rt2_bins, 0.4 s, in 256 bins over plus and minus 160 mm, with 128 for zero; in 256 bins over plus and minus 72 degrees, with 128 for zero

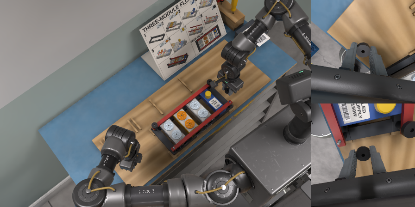R 427 -120 89, 0 1 -100, 99 10 0, 27. L 392 411 114, 0 0 -100, 62 -78 0, 25. Base. Camera -57 468 1499, 40 -18 -90, -57 -82 -9

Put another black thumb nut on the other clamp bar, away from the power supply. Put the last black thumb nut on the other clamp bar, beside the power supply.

0 114 136 136 128 128 204 252 120 72 133 128 128 199 252 128 128 128
